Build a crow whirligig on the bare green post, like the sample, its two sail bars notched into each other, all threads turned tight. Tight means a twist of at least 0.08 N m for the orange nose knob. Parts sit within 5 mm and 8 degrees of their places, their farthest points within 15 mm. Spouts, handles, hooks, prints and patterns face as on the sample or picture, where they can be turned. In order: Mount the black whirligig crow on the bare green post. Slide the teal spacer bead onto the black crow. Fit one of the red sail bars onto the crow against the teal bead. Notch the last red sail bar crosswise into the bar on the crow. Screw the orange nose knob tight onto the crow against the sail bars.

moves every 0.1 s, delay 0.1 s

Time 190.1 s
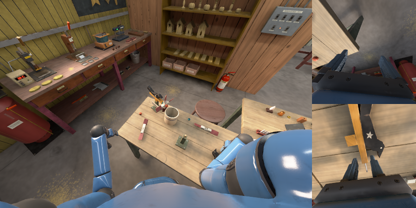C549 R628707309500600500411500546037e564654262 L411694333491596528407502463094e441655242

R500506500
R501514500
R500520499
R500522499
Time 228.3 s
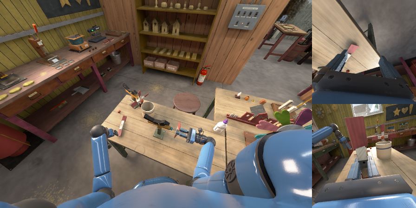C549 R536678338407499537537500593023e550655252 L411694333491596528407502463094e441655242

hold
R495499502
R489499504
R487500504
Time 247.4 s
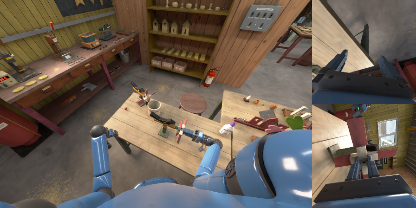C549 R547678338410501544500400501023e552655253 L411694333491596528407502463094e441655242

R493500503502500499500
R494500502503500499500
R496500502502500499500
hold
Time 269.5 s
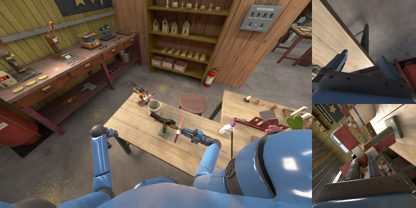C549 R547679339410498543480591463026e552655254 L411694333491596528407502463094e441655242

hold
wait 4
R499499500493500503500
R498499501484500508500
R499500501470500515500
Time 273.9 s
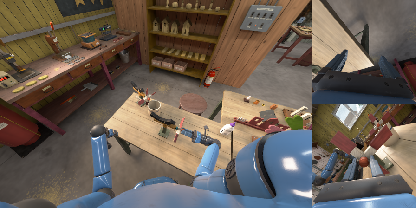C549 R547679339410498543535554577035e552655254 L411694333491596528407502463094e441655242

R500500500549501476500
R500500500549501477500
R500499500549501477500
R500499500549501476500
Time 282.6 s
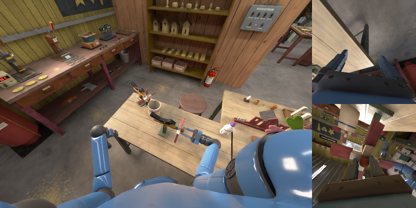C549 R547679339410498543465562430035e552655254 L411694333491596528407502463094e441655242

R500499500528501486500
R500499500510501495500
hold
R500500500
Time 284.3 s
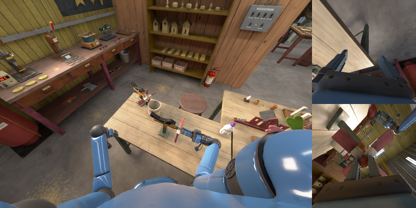C549 R547679339410498543467439428026e552655254 L411694333491596528407502463094e441655242

R500500501451499524500
R500500501451500524500
R500500501451500523500
R500500501451500524500
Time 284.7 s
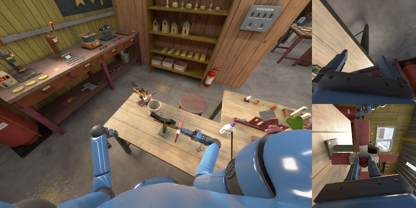C549 R547679339410498543498400492026e552655255 L411694333491595528407502463094e441655242

R500500501451500524500
R500501501451500524500
R500501501451499524500
R500501501450499524500
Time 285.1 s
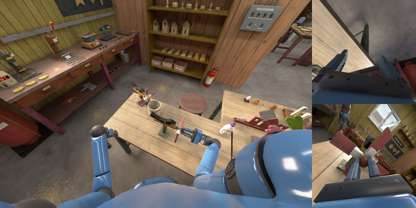C549 R547679339410498543531427561026e552655255 L411694333491595528407502463094e441655242

R500501501450499523500
R500501501451499523500
R499501500451499523500
R499501500450500523500
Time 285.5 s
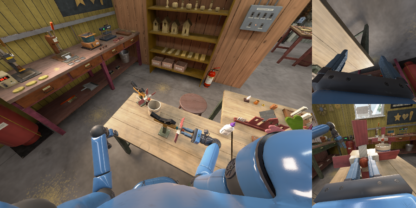C549 R547678339410497543543501590026e553655255 L411694333491595528407502463094e441655242

R499501500450499523500
R500501500451499524500
R500501500451499523500
R499501500451499523500
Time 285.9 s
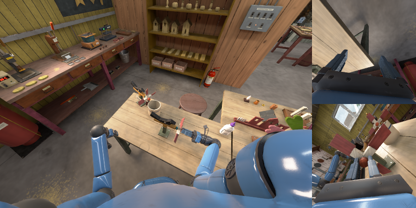C549 R547679339410497543527575560026e552655255 L411694333491595528407502463094e441655242

R499500500454499522510
R499500500472499513508
R500500500495500502510
R500500500521500490500
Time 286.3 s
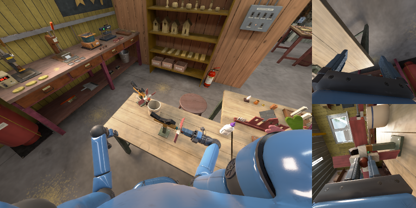C549 R547679339410498543500600505026e552655254 L411694333491595528407502463094e441655242

R500500500540501480500
R500500500547501477500
R500500500549501477500
R500499500549501476500
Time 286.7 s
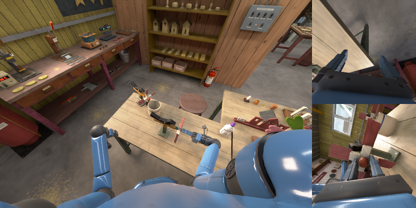C549 R547679339410498543522583551036e552655254 L411694333491596528407502463094e441655242

R500500500549502476500
R500500500549501477500
R500499500549501477500
R500499500549501476500
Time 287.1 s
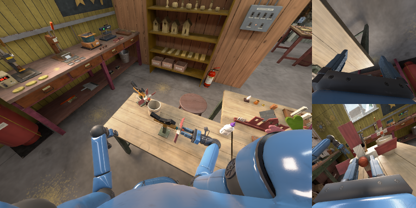C549 R547679339410498543542514589036e552655254 L411694333491596528407502463094e441655242

R500500499549501476500
R500500499549501477500
R500500500549502477500
R500500500549502476500
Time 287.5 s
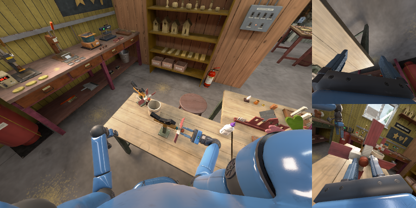C549 R547679339410497543535436569036e552655254 L411694333491596528407502463094e441655242

R500500500548501476500
R500500500548501476500
R500500500549501476500
R500500500549501476500
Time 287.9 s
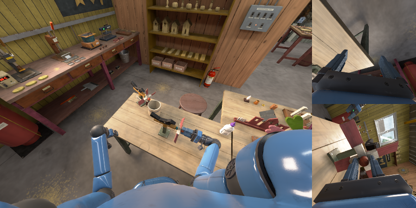C549 R547679339410498543504400504036e552655254 L411694333491596528407502463094e441655242

R500499500549501477500
R500499500549501477500
R500500500549501476500
R500500500549501476500
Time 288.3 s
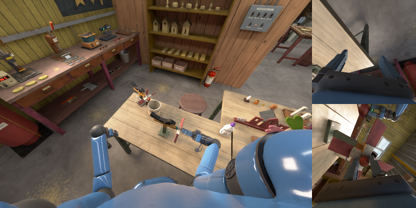C549 R547679339410497543471429436036e552655254 L411694333491596528407502463094e441655242

R500500500549502476500
R500500500548502477500
R500500499548501476500
R500500500549501476500
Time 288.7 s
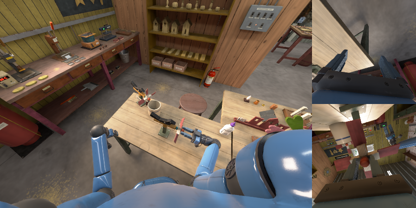C549 R547679339410498543456504410036e552655254 L411694333491596528407502463094e441655242

R500500500549501477479
R500499500549501477500
R500499500546501478500
R500500500528501486500
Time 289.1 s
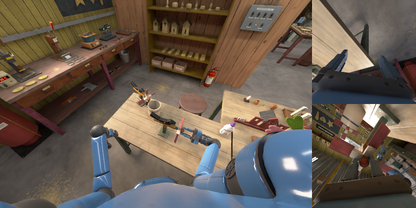C549 R547679339410497543471576443030e552655255 L411694333491596528407502463094e441655242

hold
hold
R500500500500500500500
hold
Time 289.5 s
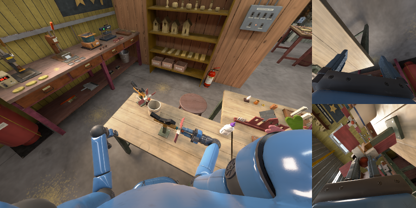C549 R547679339410497543480591464026e552655255 L411694333491595528407502463094e441655242

hold
hold
R500500500479500510500
R500500500458499520500
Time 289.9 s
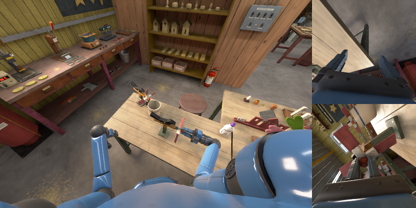C549 R547679339410497543480591464026e552655255 L411694333491596528407502463094e441655242

R500500500452499523500
R500500500451499523500
R500500500451499523500
R500499500451499524500
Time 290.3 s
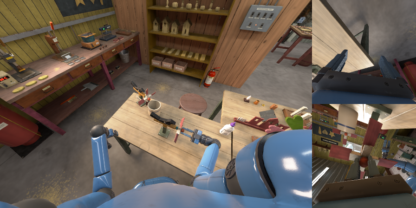C549 R547679339410498543459538417026e552655254 L411694333491596528407502463094e441655242

R500500500451499524500
R500500500451499524500
R500500500451499524500
R500500501451499524500
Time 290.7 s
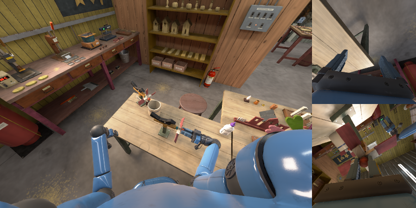C549 R546679339410498543462457418026e552655254 L411694333491596528407502463094e441655242

R500500501451499524500
R500500501451499524500
R500500501451499524500
R500500501451499524500
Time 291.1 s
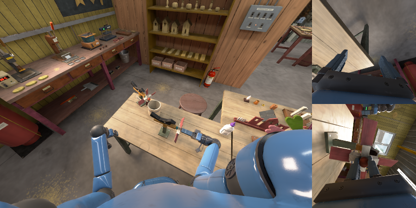C549 R546679339410498543489404473026e552655255 L411694333491595528407502463094e441655242

R500500501451499524500
R500500501451500524500
R500500501451500524500
R500501501451500524500
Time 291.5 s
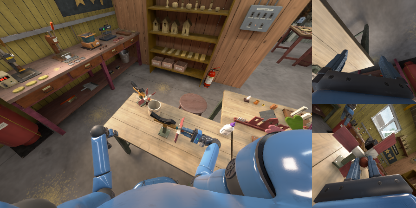C549 R546679339410498543524414546026e552655255 L411694333491595528407502463094e441655242

R500501501451500524500
R500501501451500524500
R500501501451499523500
R500501501450499523500
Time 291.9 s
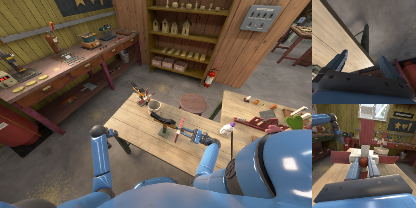C549 R546679339410497543542481588026e552655255 L411694333491595528407502463094e441655242

R500501501450500524500
R500501500450500523500
R500501500450499523500
R500501500451499523500
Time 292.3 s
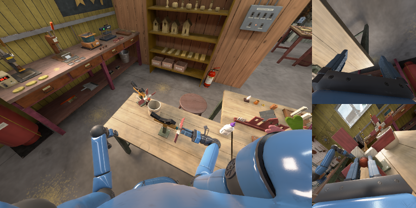C549 R546679339410497543533560573026e552655255 L411694333491595528407502463094e441655242

R500501500451499523500
R500501500454499521510
R500500500472500513508
R500500500495500502510
